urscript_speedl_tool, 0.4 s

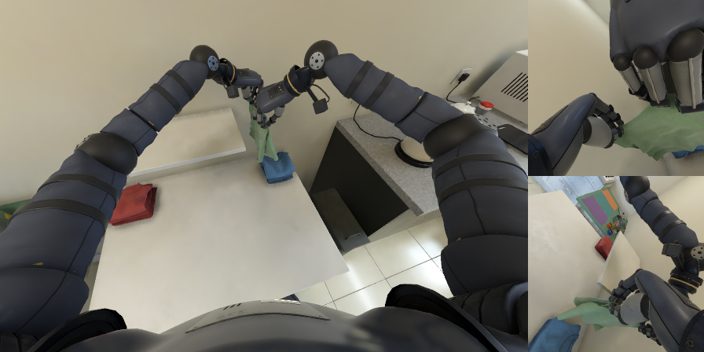R 9 345 466, -9 95 31, -98 -3 -20, 0, tips 14 41 123, 21 54 125, 4 54 126, -13 50 122, -28 51 110. L -31 344 593, 11 94 31, -85 25 -47, 0, tips 16 -41 124, 22 -54 126, 4 -53 125, -13 -48 122, -27 -50 109. Base. Camera 762, 0 80 60, 100 0 0

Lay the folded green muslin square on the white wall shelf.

speedl(in_tool([-0.072, 0.053, 0.042, 0.00, 0.00, 0.00]), a=5) # right
rq_move(255) # right
set_thumb([0.000, 0.000, 0.000]) # right
set_index([0.000, 0.000, 0.000]) # right
set_middle([0.000, 0.000, 0.000]) # right
set_ring([0.000, 0.000, 0.000]) # right
set_little([0.000, 0.000, 0.000]) # right
speedl(in_tool([-0.089, 0.032, 0.027, 0.00, 0.00, 0.00]), a=5) # left
rq_move(255) # left
set_thumb([0.000, 0.000, 0.000]) # left
set_index([0.000, 0.000, 0.000]) # left
set_middle([0.000, 0.000, 0.000]) # left
set_ring([0.000, 0.000, 0.000]) # left
set_little([0.000, 0.000, 0.000]) # left
set_base([0.000, 0.000, 0.000])
